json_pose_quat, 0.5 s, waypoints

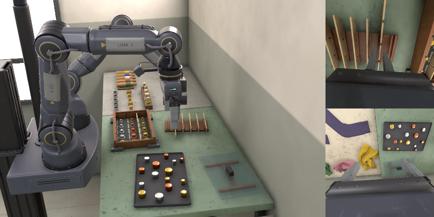R 427 -369 364, 0 0 -100, 0 100 0, 110. L 534 223 57, 0 0 -100, -99 14 0, 16. Base. Camera 291 -1314 840, 11 90 -43, 99 -13 -3
{"right": {"position": [0.427, -0.369, 0.364], "rotation": [0.001, 0.000, -1.000, 0.000], "gripper": 0.110}, "left": {"position": [0.534, 0.223, 0.057], "rotation": [0.001, 0.654, -0.756, -0.001], "gripper": 0.016}, "base": [0.000, 0.000, 0.000]}

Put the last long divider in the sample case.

{"left": {"position": [0.533, 0.223, 0.031], "rotation": [0.001, 0.651, -0.759, -0.002]}}
